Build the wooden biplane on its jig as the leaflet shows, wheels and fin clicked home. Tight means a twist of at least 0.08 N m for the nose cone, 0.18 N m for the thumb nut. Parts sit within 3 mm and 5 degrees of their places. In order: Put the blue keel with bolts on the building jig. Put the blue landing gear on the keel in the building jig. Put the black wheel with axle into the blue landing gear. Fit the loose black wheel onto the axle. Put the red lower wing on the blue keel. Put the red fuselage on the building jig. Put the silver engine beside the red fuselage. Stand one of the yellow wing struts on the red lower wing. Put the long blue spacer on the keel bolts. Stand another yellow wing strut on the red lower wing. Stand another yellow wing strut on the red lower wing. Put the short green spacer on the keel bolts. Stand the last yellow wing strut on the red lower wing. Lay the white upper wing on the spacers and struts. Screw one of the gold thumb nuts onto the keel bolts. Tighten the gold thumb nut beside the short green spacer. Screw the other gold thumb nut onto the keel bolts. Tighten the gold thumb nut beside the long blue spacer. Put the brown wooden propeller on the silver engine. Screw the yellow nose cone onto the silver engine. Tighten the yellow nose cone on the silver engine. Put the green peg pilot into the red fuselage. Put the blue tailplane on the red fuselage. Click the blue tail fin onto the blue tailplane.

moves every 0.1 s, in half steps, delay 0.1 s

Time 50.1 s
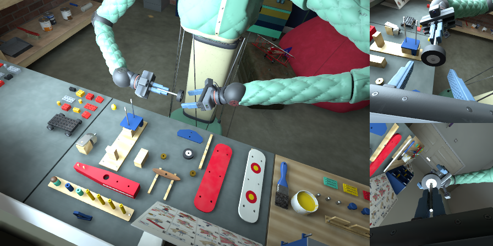C552 R494656419594500466530450581007e394653555 L513659413419550530535500594072e664570369

hold
hold
L487498510
L475498513
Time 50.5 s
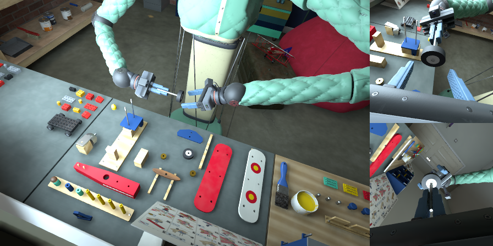C552 R494656419594500466530450581007e394653555 L512659413419550530535500594072e664570369

L473500514
L475498513500500500500
L480498513
L481498511
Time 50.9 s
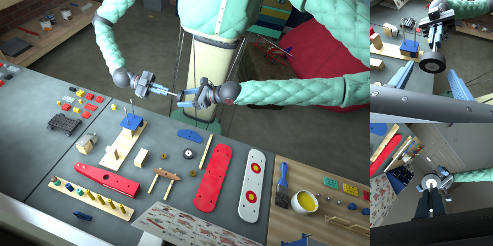C552 R494656419594500466530450581007e394653555 L508659415419550530535500594072e663579370

L488498507
hold
hold
hold
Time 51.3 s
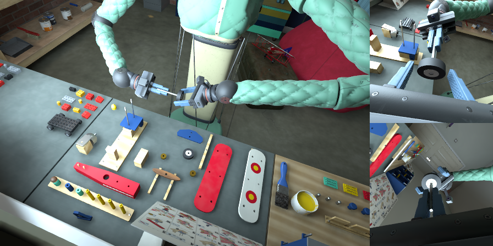C552 R494656419594500466530450581007e394653555 L505659416419550530535500594072e662584371

L500498504500500500460
L500498504500500500460
L500498504500500500460
L502498504500500500460
L502498504500500500460
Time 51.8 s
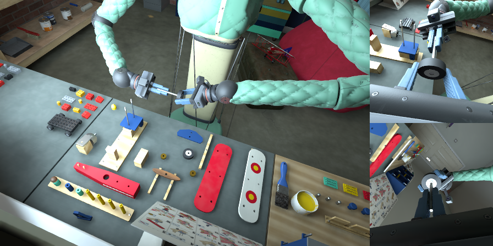C552 R494656419594500466530450581007e394653555 L505659416419550530535500594050e662584371

L500498504500500500490
L500498504500500500490
L500498504500500500490
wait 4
R501496502500500500519
hold
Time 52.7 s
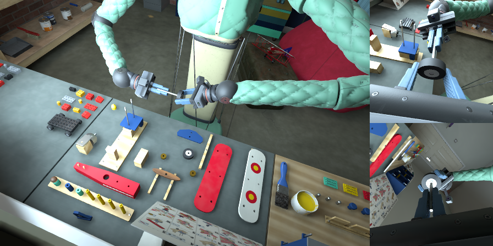C552 R494656419594500466530450581007e394653555 L505659416419550530535500594050e663584371

hold
hold
R492498506
R474498511
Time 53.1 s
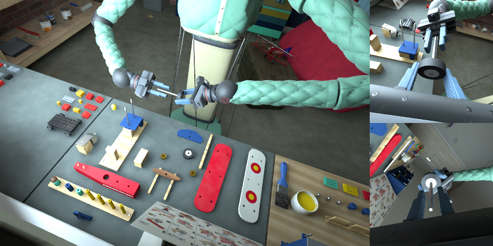C552 R494656419594500466530450581026e394653555 L505659416419550530535499594050e662584371

R454498520
R441498524
R441498524e482472528
R453498518e485478520
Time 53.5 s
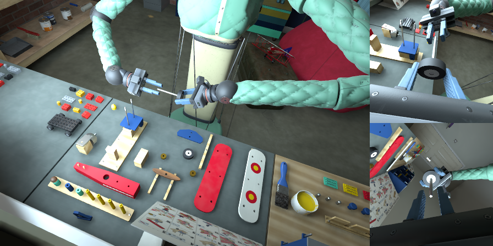C552 R484656423594500466530450581026e391649560 L505659416419550530535499594050e662584371

R469498514e491486510
Re498498501
hold
R503498501
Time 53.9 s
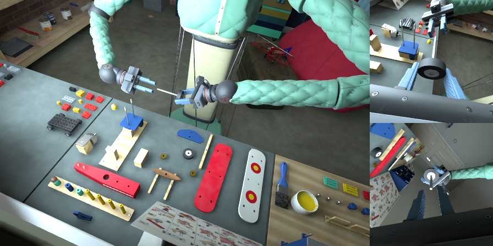C552 R478656425594500466530450581026e389645564 L505659416419550530535499594050e662584371

L502496504
R515508500500502504540 L498480496
R541528493499508513540 L493454483e476428471
R568548486499512522540 L488428468e470396465
R583562481498514529500 L484408459e478398475
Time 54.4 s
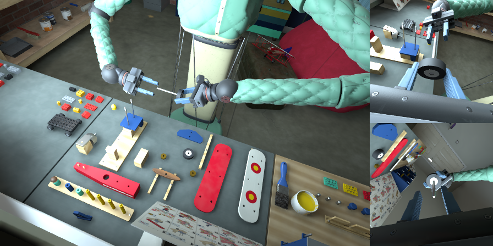C552 R482659424593504464533451580051e389646563 L504655414419550530535499594050e661579369

R587560473498514531500 L484408463e496436491
R584548463499514533500 L488424472499502503500e509484505
R579536450499512533500 L491444480e515510509
R571526437500512530500e518536401 L496470491e507512506
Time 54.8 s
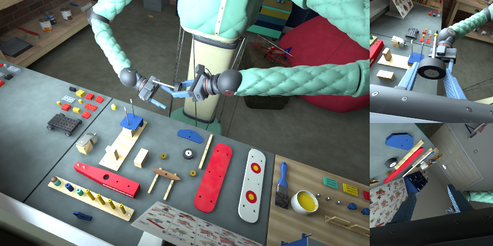C552 R499671418587522455550460577069e389649552 L501638406419550531535500594050e662566367

R564528422500512530500e553562407 Le501510502
R550540419501512532500e575572422
R539558420500512535500e585574430
R534570418501512537500e591572430
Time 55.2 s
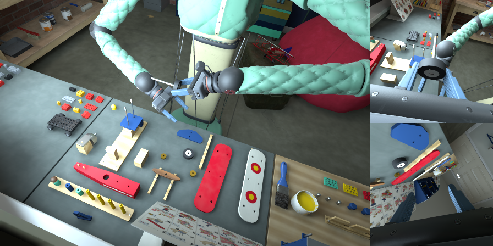C552 R511678403576539449563472572069e397659535 L501635404419549531536500593050e663566368

R530574419503510536500e591562428
R529576417503510536500
R527572421502510534500
R523560433502508530500
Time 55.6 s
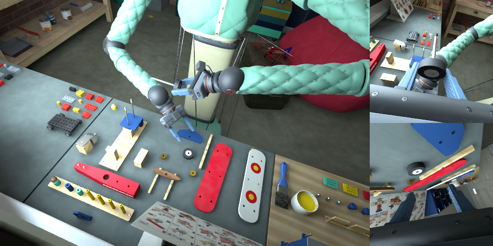C552 R518692388563555445572487568069e415672521 L501635404418549531536500593050e663566368

R516546452504506524500
R507524475502504514500
hold
hold
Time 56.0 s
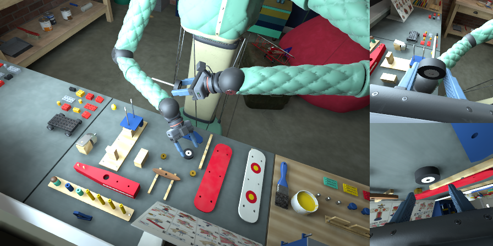C552 R522704375548567443577500564069e426677511 L501635404418549531536500593050e663566368

hold
hold
R500498500
hold
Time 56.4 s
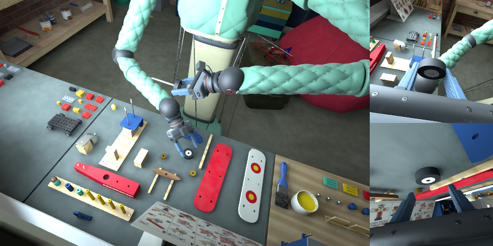C552 R522704375547567443577500564069e427677512 L501635404419549531536500593050e663566368

R499498503
R497496503
R497496503
hold
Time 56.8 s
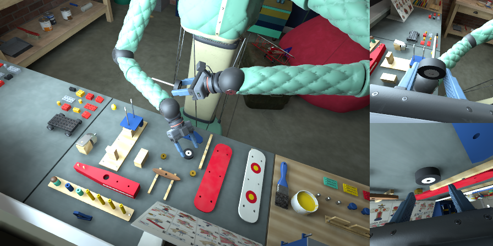C552 R522704375547567443577500564069e427677511 L501635404418549531535500593050e663566368

hold
R499510503
R499528503
R499536503
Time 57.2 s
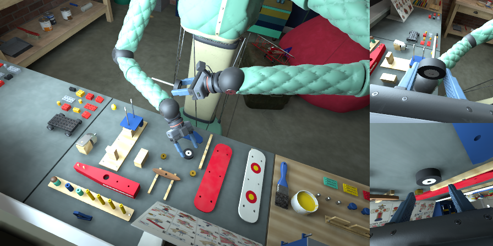C552 R522704375547567443577500564069e427677512 L501635404418549531536500593050e663566368

R499532503
R499520503
hold
hold
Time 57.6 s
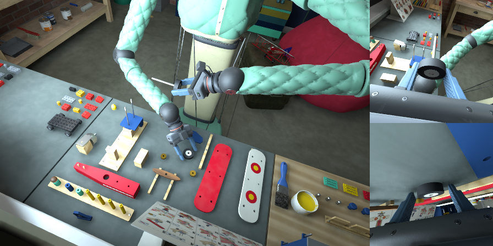C552 R522712375547567443577500564069e428677513 L501635404418549531536500593050e663566368

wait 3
R498496501
hold
hold
R499496503500500500460
R499496503500500500460
R499498503500500500460
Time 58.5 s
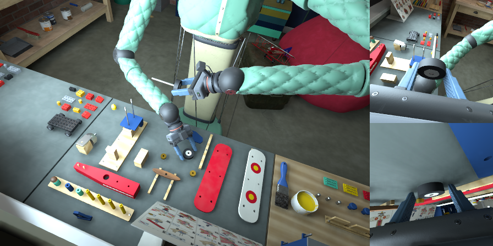C552 R522711375547567443577500564069e428677513 L501635404418549531536500593050e663566368

R499498503500500500460
R499498503500500500490
R500478504500500500490
R499446507500500500490
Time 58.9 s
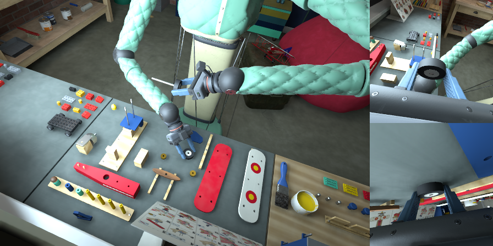C552 R522711375547567443577500564050e428677513 L501635404418549531536500593050e663566368

R491434519504506494500
R482444538511514486500
R476462556515522480500
R473468564516526478500
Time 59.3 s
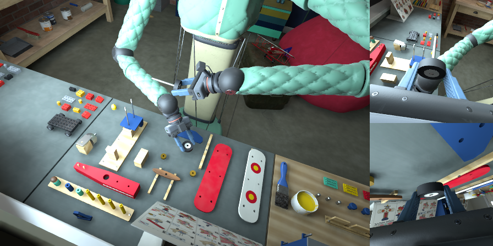C552 R520701379547567443580494560050e426677516 L501635404418549531536500593050e663566368

R471470569518528477500
R470470567518526477500
R470470567518526477500
R469472570518526477500
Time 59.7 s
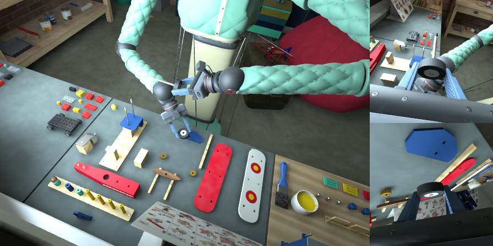C552 R514694394548567443587472540050e427678532 L501635404418549531536500593050e663566368

R468474566518526477500
R463474566520526476500
R458476564520526476500 L497520503
R455480561518526477500 L494552501
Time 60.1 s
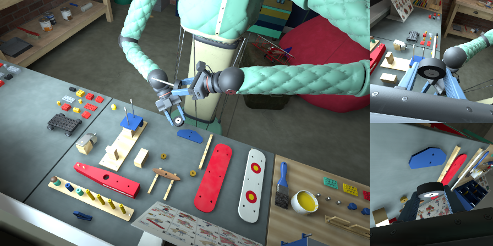C552 R507689407548567443586453519050e428677548 L501635404418549531536500593050e663566368

R450484555518526477500 L490586498
R448488547518526477500e506486563 L489604494e472570495
R443492544520528476500 L489618494e470582500
R441494541518526477500 L489614494e475592509
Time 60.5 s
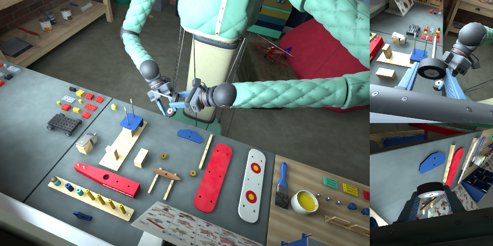C552 R496686417549566443578438495050e428674564 L499653403418549531536500593050e659577368

R436496539518526477500 L489616494e482604519
R432496538518526477500 L489618494e485610526
R431498537519526479500 L491616493499498498500e487612534
R428498536519526479500 L491618493e487614541
